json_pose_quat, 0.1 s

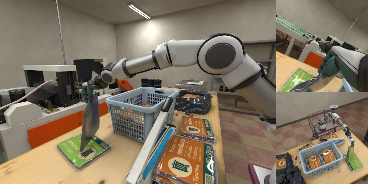R 1114 35 324, 38 2 -92, 92 -15 37, 0, tips 9 53 115, 19 34 118, 5 67 123, -12 69 121. Camera 563 427 514, 50 -84 -23, -86 -51 -1
{"arm": {"position": [1.114, 0.035, 0.324], "rotation": [0.118, 0.741, 0.642, 0.154], "gripper": 0.000, "thumb": [0.009, 0.053, 0.115], "index": [0.019, 0.034, 0.118], "middle": [0.005, 0.067, 0.123], "ring": [-0.012, 0.069, 0.121]}}

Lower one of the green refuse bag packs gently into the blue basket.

{"arm": {"position": [1.116, 0.036, 0.373], "rotation": [0.128, 0.739, 0.644, 0.153], "thumb": [0.018, 0.067, 0.108], "index": [0.018, 0.025, 0.112], "middle": [0.005, 0.065, 0.122], "ring": [-0.012, 0.065, 0.120]}}
